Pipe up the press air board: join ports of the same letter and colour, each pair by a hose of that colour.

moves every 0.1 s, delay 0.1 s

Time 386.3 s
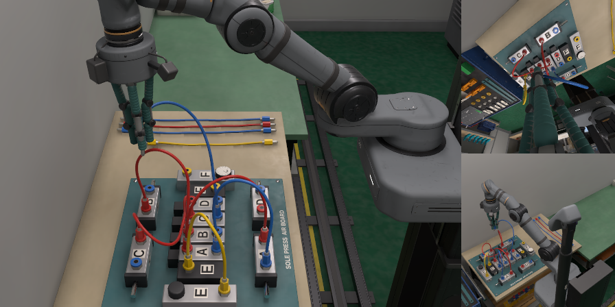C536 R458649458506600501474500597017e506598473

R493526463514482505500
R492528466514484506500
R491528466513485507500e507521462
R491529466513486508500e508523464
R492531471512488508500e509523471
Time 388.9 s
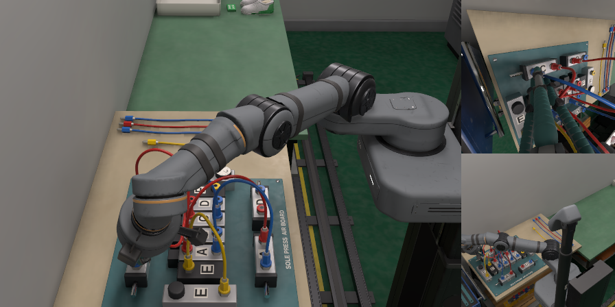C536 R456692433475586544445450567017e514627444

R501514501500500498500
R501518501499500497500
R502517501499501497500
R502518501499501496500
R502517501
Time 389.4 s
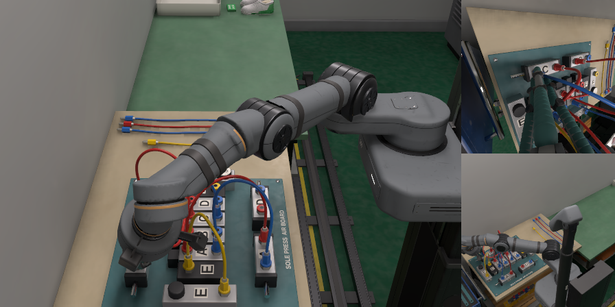C536 R456696433475587543445451567018e513629444

hold
R502516501
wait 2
R502515501
R501510501500500497500e500506504
R501503501500500499500e501502503
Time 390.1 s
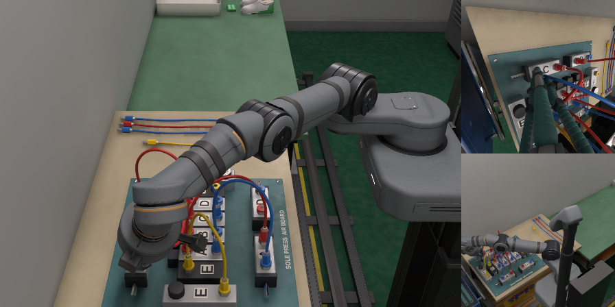C536 R456696433475587543445451567017e513629443

R500499500500500500500e502501503
R500497500500500501500e502499502
R500496500
hold
hold
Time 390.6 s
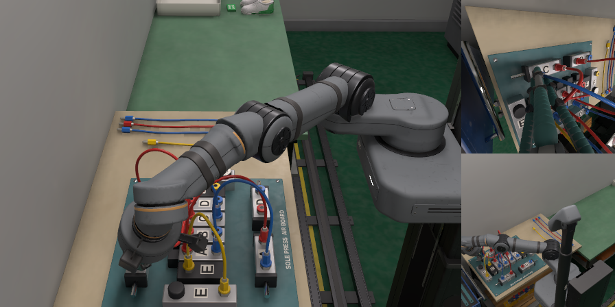C536 R456696433475587543445450567017e514630444

hold
hold
hold
hold
hold
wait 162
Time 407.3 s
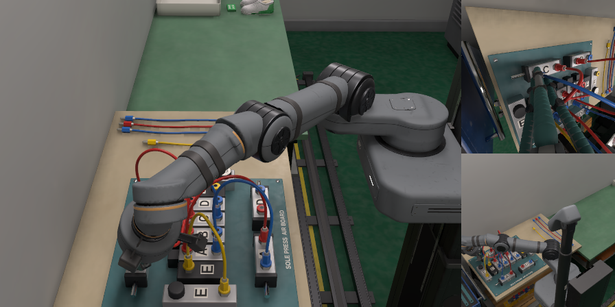C536 R456696433475587543445451568017e514630445

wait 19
R500496500501500501514
hold
hold
hold
hold
hold
hold
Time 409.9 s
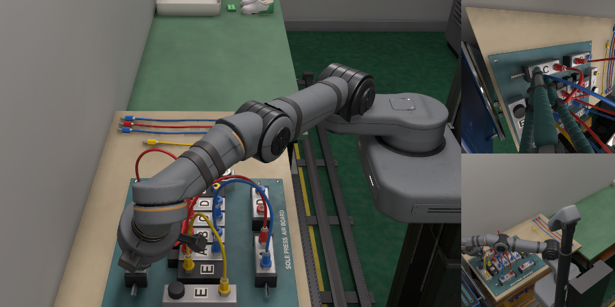C536 R456695433474586543446450567023e514629444

hold
hold
hold
R502495499
R502485497
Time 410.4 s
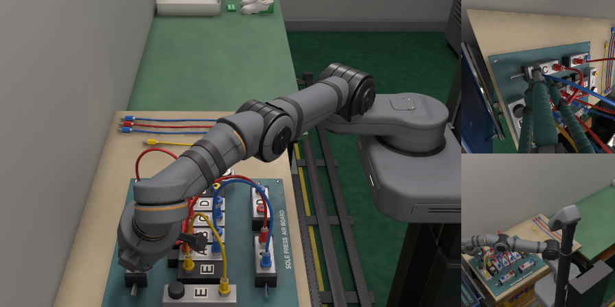C536 R456695433474586544446450567031e514629444

R503473494499500499500
R504464492
R505459493498501498500
R508457496497503497500
R511458507493507495500
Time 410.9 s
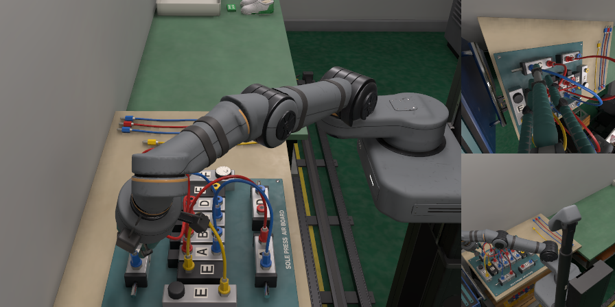C536 R458677429477588541445453569031e515615441

R517461520488512493500
R520464532484516491500e495470547
R522467537482518490500e495473555
R522468537480518491497e499475563
R523469536480518492500
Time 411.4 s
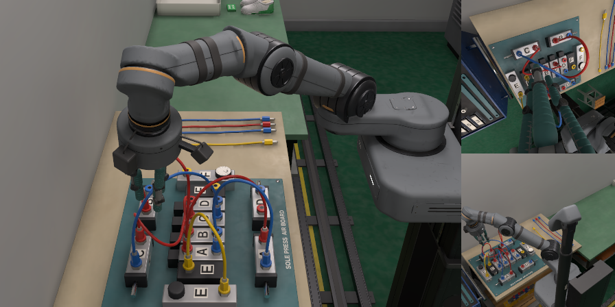C536 R468657442497598519461481590031e515599466

R523470538480518493500
R519474541479519494500
R513481546480519496500
R506490551481520497500
R498499551483519499500e521506564
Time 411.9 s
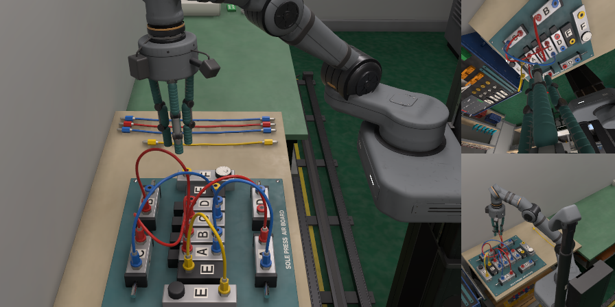C536 R477644462505599485490515598028e522592497

R490508550486517500500e515514554
R485515548489516500500
R482519547491515501500
R481519546492514502500
R482518546492514503500
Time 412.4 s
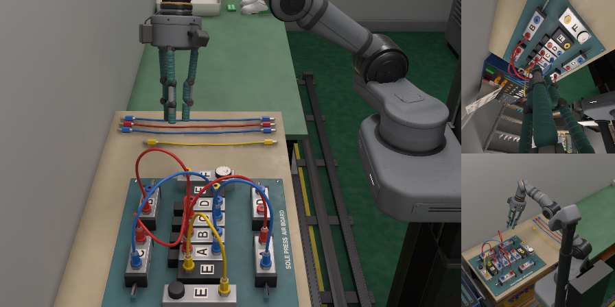C536 R472649488496592461520539590028e530598525

R482519546492514503500
R482519546492514504500e510520532
R482519546493514504500e510522530
R482519546493514504500e508521529
R482519546493514505500e510521528
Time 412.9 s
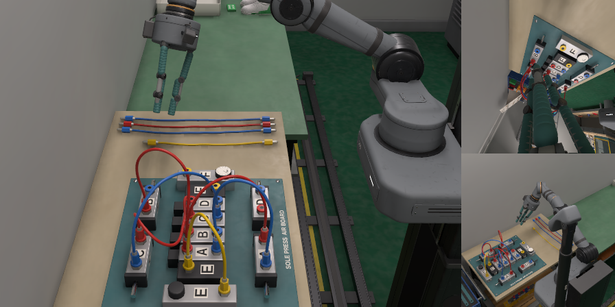C536 R462659513479585451539553575028e535609543

R482520546494514506500e508525527
R483519546494514506500e510524525
R483519545494514506500e508522524
R482520546494514506500
R481519545494514507500
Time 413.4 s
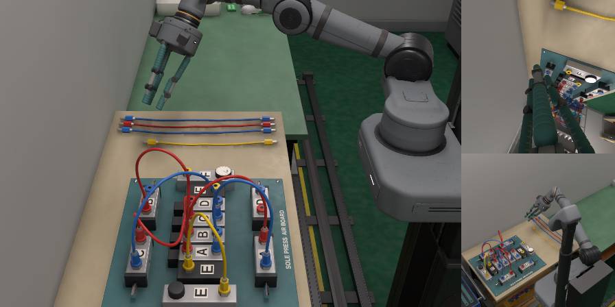C536 R453670538459575449551566556028e539621557

R483520545495514507500
R483519544496514507500
R483521539497517507500
R484525530498520506500
R487524517499519504500
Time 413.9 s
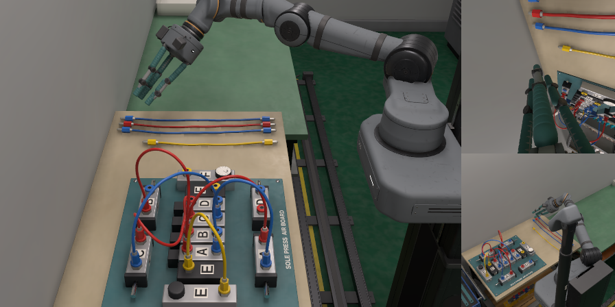C536 R444681562437565457555576535028e543633567

R491520505500516502500
R492516498501514501500
R492515497501514501500
R491519497500517500500
R491525498500520500500
